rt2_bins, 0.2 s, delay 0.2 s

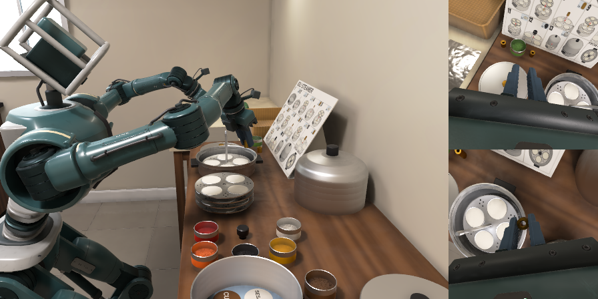R 564 73 956, 37 22 -90, 52 -85 0, 19. L 528 360 999, 76 5 -64, 6 -100 0, 16. Base. Camera 293 -973 1315, 17 93 -34, 98 -19 -2

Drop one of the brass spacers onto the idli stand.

0 114 154 138 128 128 139 230 128 128 128 128 128 128 218 128 128 128
